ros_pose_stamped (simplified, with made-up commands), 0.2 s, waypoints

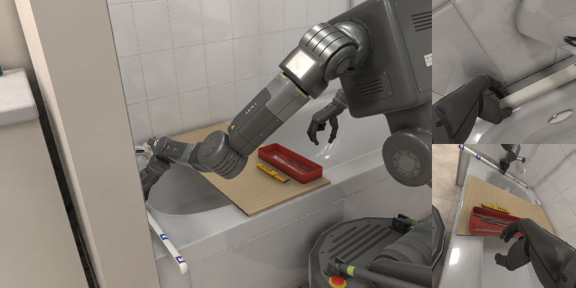R 388 -106 114, 0 0 -100, 58 81 0, 34, tips 15 22 124, 23 71 125, 6 71 125, -10 40 66, -21 40 59. L 622 535 17, 24 3 -97, -7 -100 -5, 18, tips 15 -28 124, 24 -61 125, 6 -60 125, -10 -43 56, -22 -42 51. Base. Camera -392 860 660, 77 -50 -41, -57 -82 -8
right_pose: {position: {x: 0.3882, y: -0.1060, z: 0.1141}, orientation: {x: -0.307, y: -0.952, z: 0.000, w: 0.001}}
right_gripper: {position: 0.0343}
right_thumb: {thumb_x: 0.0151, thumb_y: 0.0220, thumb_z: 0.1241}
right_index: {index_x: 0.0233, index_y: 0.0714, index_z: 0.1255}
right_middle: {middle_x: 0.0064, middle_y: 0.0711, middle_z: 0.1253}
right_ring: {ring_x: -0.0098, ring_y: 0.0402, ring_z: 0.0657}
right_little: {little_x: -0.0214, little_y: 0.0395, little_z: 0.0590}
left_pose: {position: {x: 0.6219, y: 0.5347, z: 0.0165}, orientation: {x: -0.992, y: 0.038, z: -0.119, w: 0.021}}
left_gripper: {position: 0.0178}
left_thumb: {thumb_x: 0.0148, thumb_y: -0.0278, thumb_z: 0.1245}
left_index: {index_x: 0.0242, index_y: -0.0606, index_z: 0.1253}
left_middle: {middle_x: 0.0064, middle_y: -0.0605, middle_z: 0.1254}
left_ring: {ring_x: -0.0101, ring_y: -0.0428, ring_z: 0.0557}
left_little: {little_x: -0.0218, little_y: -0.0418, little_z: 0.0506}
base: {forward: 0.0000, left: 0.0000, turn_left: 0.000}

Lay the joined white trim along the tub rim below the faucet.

right_pose: {position: {x: 0.3882, y: -0.1061, z: 0.1137}, orientation: {x: -0.307, y: -0.952, z: 0.000, w: 0.001}}
right_gripper: {position: 0.0345}
right_thumb: {thumb_x: 0.0145, thumb_y: 0.0221, thumb_z: 0.1241}
right_ring: {ring_x: -0.0098, ring_y: 0.0402, ring_z: 0.0658}
right_little: {little_x: -0.0212, little_y: 0.0395, little_z: 0.0583}
left_pose: {position: {x: 0.6210, y: 0.5344, z: 0.0149}, orientation: {x: -0.992, y: 0.037, z: -0.118, w: 0.021}}
left_gripper: {position: 0.0199}
left_thumb: {thumb_x: 0.0148, thumb_y: -0.0268, thumb_z: 0.1245}
left_index: {index_x: 0.0242, index_y: -0.0626, index_z: 0.1253}
left_middle: {middle_x: 0.0064, middle_y: -0.0625, middle_z: 0.1254}
left_ring: {ring_x: -0.0101, ring_y: -0.0427, ring_z: 0.0557}
left_little: {little_x: -0.0214, little_y: -0.0417, little_z: 0.0506}
